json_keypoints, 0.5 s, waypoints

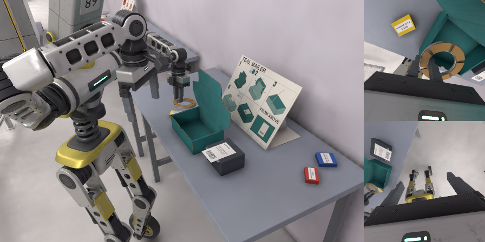R 377 -142 449, 0 0 -100, 0 -100 0, 110. L 207 374 150, -1 -19 -98, 90 -42 7, 23. Base. Camera 762 -674 830, -38 73 -56, 91 41 -8
{"right": {"points": [377.2, -141.8, 569.3, 377.3, -76.8, 449.3, 377.3, -206.8, 449.3]}, "left": {"points": [208.7, 396.5, 267.8, 226.4, 365.0, 151.3, 187.8, 383.1, 148.4]}, "base": [0.0, 0.0, 0.000]}

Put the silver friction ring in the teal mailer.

{"right": {"points": [377.3, -142.1, 569.3, 377.3, -77.0, 449.4, 377.4, -207.0, 449.3]}, "left": {"points": [293.5, 315.9, 221.7, 302.4, 310.2, 101.7, 285.4, 320.9, 101.6]}, "base": [0.3, -0.2, -0.001]}
